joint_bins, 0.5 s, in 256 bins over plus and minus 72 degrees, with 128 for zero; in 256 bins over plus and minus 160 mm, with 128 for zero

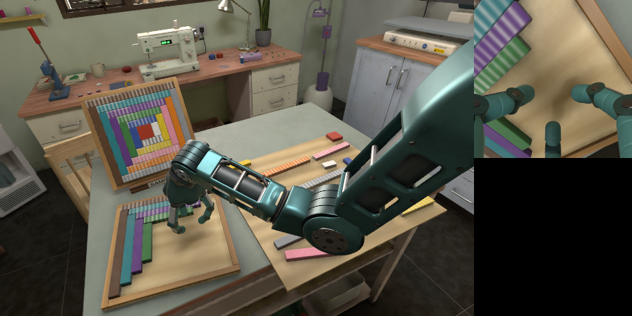R joints -25 15 92 -18 -70 -147, 508 173 65, 4 8 -100, -99 11 -3, 45, tips 0 -31 152, 27 16 153, -27 15 153. Torso joints 731. Base. Camera 73 330 583, 64 -48 -60, -64 -76 -7

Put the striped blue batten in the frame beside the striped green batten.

148 109 156 124 114 129 78 128 128 128 128 128 128 128 128 128 128 128 128 128
